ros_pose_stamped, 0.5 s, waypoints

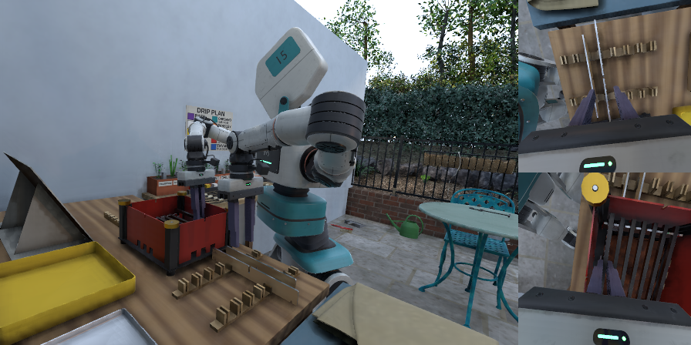R 365 -53 86, -7 12 -99, 86 51 0, 10. L 288 205 108, -5 9 -99, 88 48 0, 45. Base. Camera 500 822 387, -37 -92 -14, -93 36 7
right_pose: {position: {x: 0.3646, y: -0.0528, z: 0.0862}, orientation: {x: -0.496, y: -0.865, z: -0.034, w: 0.062}}
right_gripper: {position: 0.0096}
left_pose: {position: {x: 0.2878, y: 0.2051, z: 0.1078}, orientation: {x: -0.510, y: -0.859, z: -0.026, w: 0.043}}
left_gripper: {position: 0.0447}
base: {forward: 0.0000, left: 0.0000, turn_left: 0.000}

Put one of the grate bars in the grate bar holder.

right_pose: {position: {x: 0.3718, y: -0.0617, z: 0.1886}, orientation: {x: -0.515, y: -0.854, z: -0.037, w: 0.060}}
right_gripper: {position: 0.0000}
left_pose: {position: {x: 0.2877, y: 0.2052, z: 0.1079}, orientation: {x: -0.510, y: -0.859, z: -0.026, w: 0.043}}
